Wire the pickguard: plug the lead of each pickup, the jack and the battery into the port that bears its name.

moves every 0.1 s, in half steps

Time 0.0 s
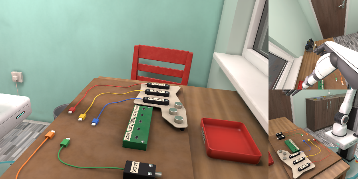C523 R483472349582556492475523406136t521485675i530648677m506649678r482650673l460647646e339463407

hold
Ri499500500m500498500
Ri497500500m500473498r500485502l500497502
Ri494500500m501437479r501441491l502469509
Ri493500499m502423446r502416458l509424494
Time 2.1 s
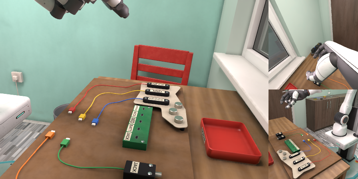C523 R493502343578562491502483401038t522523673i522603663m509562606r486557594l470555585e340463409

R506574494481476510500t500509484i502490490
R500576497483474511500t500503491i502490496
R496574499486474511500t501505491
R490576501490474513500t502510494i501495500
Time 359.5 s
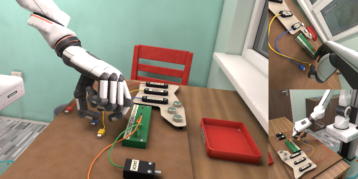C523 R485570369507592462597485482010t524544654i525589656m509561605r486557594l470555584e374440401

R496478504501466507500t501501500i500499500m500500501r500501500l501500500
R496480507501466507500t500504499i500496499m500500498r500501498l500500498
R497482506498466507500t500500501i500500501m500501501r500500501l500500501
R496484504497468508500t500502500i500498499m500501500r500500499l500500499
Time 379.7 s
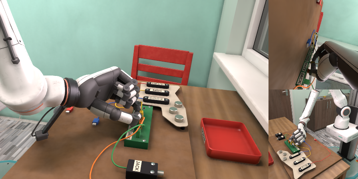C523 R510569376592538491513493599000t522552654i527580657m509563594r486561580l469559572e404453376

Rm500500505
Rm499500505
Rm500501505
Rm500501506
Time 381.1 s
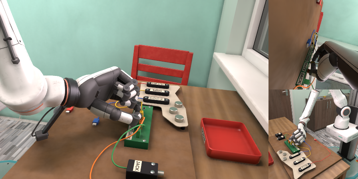C523 R510569376592538491513493599000t522552654i527580657m508562606r486561580l469559572e404453376

Rm500502506
Rm500502506
Rm499502506
Rm499502506
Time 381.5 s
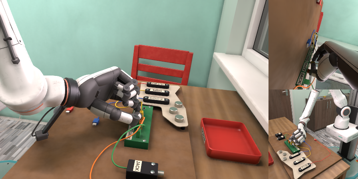C523 R510569376592538491513493599000t522552654i527580657m508565614r486561580l469559572e404453376

Rm500503506
Rm500503506
hold
hold
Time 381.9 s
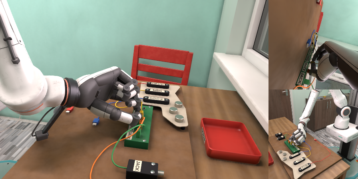C523 R510569376592538491513493599001t522552654i527580657m508568621r486561580l469559572e404453376

Rm500495500
Rm500503505
Rm500504506
Rm500504506
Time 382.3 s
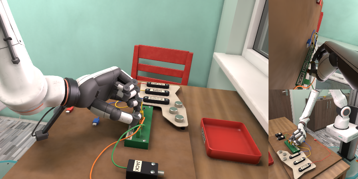C523 R510569376592538491513493599002t522552654i527580657m508571626r486561580l469559572e404453376

Rm500501504
Rm500500503
Rm500500503
Rm500500503
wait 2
Rm500495500
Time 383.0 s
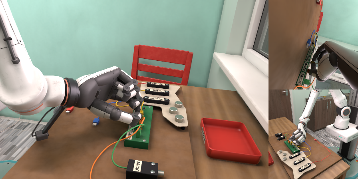C523 R510569376592538491513493599002t522552654i527580657m508570631r486561580l469559572e404453376

hold
Rm500495500
Rm500495500
Rm500495500
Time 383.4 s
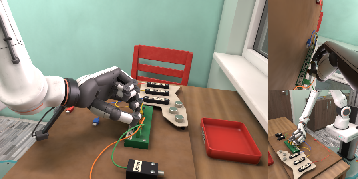C523 R510569376592538491513493599000t522552654i527580657m508563632r486561580l469559572e404453376

Rm500495500
Rm500495500
hold
hold
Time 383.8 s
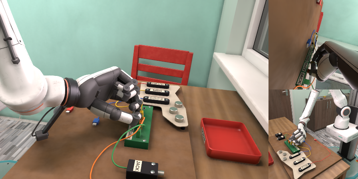C523 R510569376592538491513493599000t522552654i527580657m508558632r486561580l469559572e404453376

Rm500501504
Rm500505507
Rm500505507
Rm499505507
Rm499506507
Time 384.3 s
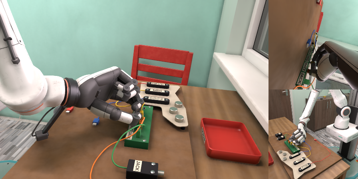C523 R510569376592538491513493599000t522552654i527580657m508562640r486561580l469559572e404453376

Rm499506506
Rm500505506
hold
hold
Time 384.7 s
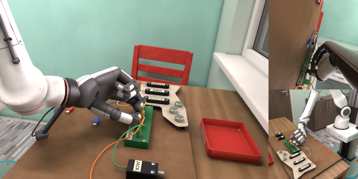C523 R510569376592538491513493599001t523552654i527581657m507568647r486561580l469559572e404453376

Rm500495500
Rm500505505
Rm500506505
Rm499507506
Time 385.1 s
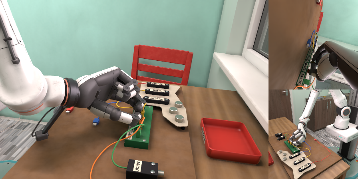C523 R510569376592538491512493599001t523552654i527581658m507569650r486561580l469559572e404453376

Rm499507506
Rm499507506
Rm499508506
hold
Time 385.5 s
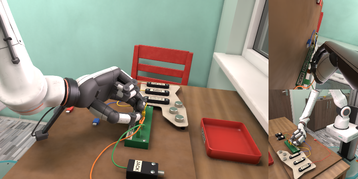C523 R510569376592538491512493599002t524554655i527580658m506574654r486561580l469559572e404453376

hold
Rm500508505
Rm500508505
Rm501508505
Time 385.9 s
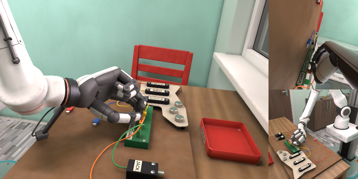C523 R510569376592538491512493599003t524555656i527580658m506580657r486561580l469559572e404453376

Rm501508505
Rm500509504
Rm499509504
Rm498508504
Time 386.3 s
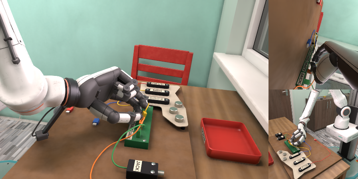C523 R510569376592538491512493599009t524555656i527579657m506592664r486561580l469559572e404453376

hold
hold
hold
R497500500
R496500501
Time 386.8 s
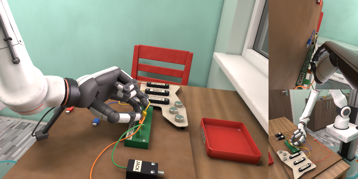C523 R510569376592538491512493599011t524555656i527579657m505596666r486561580l469559572e404453376

R494500500
R493500501
hold
R496498501
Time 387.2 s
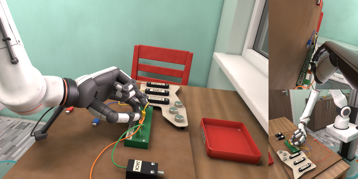C523 R509569376592538491513493599011t523555656i527579656m505596666r486561580l469559572e403453376

hold
hold
hold
R499498501500508500500
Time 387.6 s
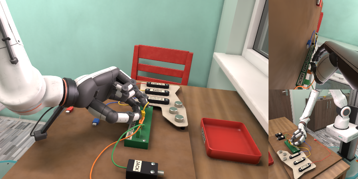C523 R509569376592538491512493599011t523555656i527579656m505596666r486561580l469559572e403453376

R499498504500516500500
R499498504500520500500
R499500504500518500500
R497500503500518500500
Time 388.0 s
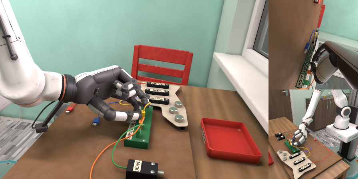C523 R509569377590538480525492596011t523555657i527578656m505596666r486561580l469559572e402451380

R497500503500518500500
R499500501499516499500
R499502501499514499500
R497502500500504500500
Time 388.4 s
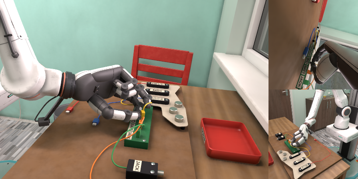C523 R509569376587538470536493593009t524555656i528576654m505596666r486561580l469559572e401450384

R497500500500496500500m500498502
Rm501495501
Rm501495501
Rm501495501
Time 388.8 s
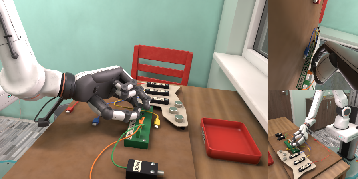C523 R509570376588538470535493593003t524558654i528573653m506592668r486561580l469559572e401450383

Rm500495501
Rm500495501
Rm500497502
hold
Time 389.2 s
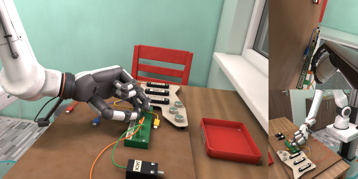C523 R509570377588538470535493593001t524558653i528573653m506586669r486561580l469559572e401450383

Rm500501502
Rm500502503
hold
Rt498495506i497513504m501483483r500496514l501496512
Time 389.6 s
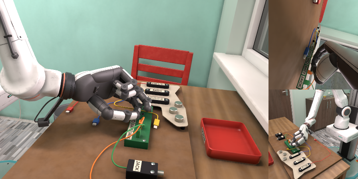C523 R509570377588538470535493593002t524558653i528573653m506588673r486561580l469559572e401450383

R494494500t497477510m503472438
R494488503501498501500t499475501m503478436
R497478508507494510500t501480495
R503472514512490519500t502494493
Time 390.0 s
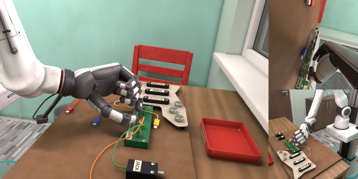C523 R509569377587540472534492594015t522536659i525585656m509561611r486557593l470555584e398448384

R504476516514486523500t501505498i500501500
R507482516514486526500t501513500
R508488514511488528500t500502500
R510490516510488530500t500502499i500498499m500500498r500501499l501501499
